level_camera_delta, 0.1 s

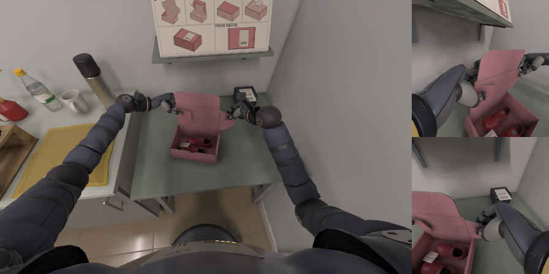R 98 487 463, -58 79 20, 32 -1 95, 0, tips 15 40 124, 24 52 125, 4 53 124, -10 43 56, -22 41 51. L -107 488 499, 76 63 -19, -41 24 -88, 4, tips 16 -37 122, 23 -60 123, 6 -52 124, -10 -43 56, -22 -42 51. Base. Head -3 54. Camera 672, 0 81 59, 100 0 0

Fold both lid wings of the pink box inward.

R502499504500504500501t505524489i496488495m500489494r500500500l500500500 L499500498499494500496t499492497i500501500m500508496r500500500l500500500 B500500500 E499500
